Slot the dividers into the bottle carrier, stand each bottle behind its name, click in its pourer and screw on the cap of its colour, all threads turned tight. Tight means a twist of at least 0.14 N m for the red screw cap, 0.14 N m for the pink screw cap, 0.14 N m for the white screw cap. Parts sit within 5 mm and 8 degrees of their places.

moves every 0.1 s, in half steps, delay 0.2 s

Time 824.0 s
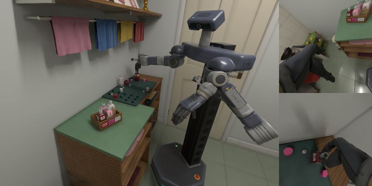C526 R500635675500600500474500596015t515529624i524560625m506560625r490541564l479539558e519576574 L560602393500600500596500527096t515512623i521394624m504394625r487393622l472396602e638601370

R500478487500496500500t501517495r500500497l501500498
R493462471500494500500l500500498
R482452442502488501500r500500497l500500498
R475452416502482501500
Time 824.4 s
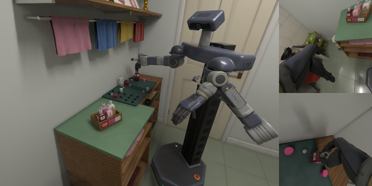C526 R499633673500600499472501596015t516530624i523559625m506560625r490541561l479540555e516574571 L560602393500600500596500527096t515512623i521394624m504394625r487393622l472396602e638601370

R471460402500480500500r500501497l500501498e453468418
R470468401498478499500
R471474399498478499500
R471476399500478500500t500517495r499501499l500501498
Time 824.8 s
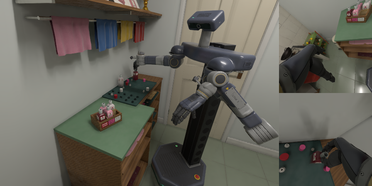C526 R492624652500600500457500590015t516530624i523559625m507560625r490541557l479540553e506569553 L560603393500600500596500527096t515512623i521394624m504394625r487393622l472396602e638601370

R471476399500478500500e482480414
R469476398498478499500e488478416
R469478398498478499500r500501499e494482418
R471478399500478500500e500486418
